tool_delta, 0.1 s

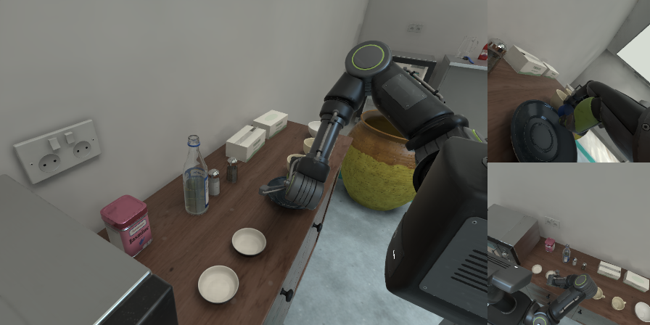R 177 441 619, 12 85 51, 19 -52 83, 22, tips 16 32 113, 26 70 114, 5 70 114, -12 48 55, -26 45 51. Camera 527, 3 54 84, 100 -6 0

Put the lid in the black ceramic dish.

R500495508505500500485t504529486i498486497m500483494r500499500l500500500
